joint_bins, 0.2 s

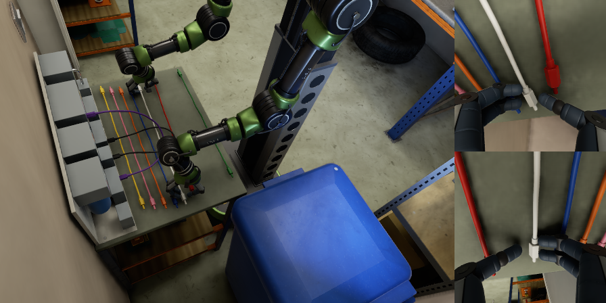R joints 2 4 74 -13 -112 -1, 427 -286 5, 10 -21 -97, 99 5 9, 22, tips 0 -20 130, 12 19 131, -12 19 131. L joints -6 4 75 -23 -108 -17, 445 247 7, 17 16 -97, -89 46 -8, 22, tips 0 20 130, 12 -19 130, -12 -19 131. Torso joints 767. Base. Camera 640 678 1084, -33 -42 -84, -89 43 14

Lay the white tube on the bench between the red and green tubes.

128 131 122 128 129 129 45 128 128 128 128 128 128 128 128 128 129 126 130 128 128 127 44 128 128 128 128 128 128 128 128 128 128 128 128 128
